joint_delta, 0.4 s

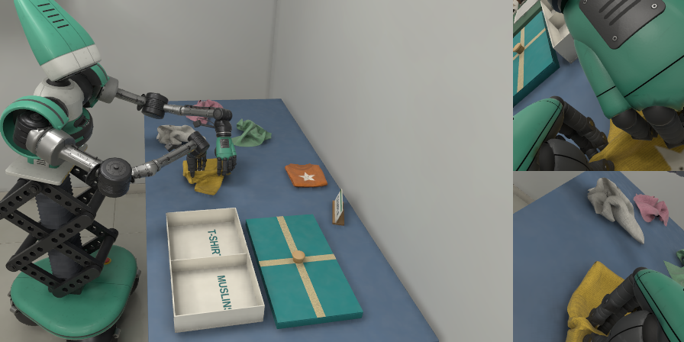R joints 78 21 -73 78 100 -69 -55, 504 51 46, -1 4 -100, -22 97 4, 3, tips 15 34 125, 22 51 126, 3 52 126, -13 49 122, -27 49 109. L joints 70 21 -48 64 77 -78 -48, 613 70 46, -1 4 -100, -23 97 4, 3, tips 16 -37 125, 22 -55 126, 5 -54 126, -12 -47 122, -28 -49 110. Torso joints 208. Base. Camera 738 -1452 990, 1 85 -52, 100 3 7

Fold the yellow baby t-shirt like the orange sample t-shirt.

R498497534511528501505497t506544477i495474486m502485492r500498499l500500500 L542508490512488438531497t505457475i496524488m500514493r500500500l500500500 B500500500
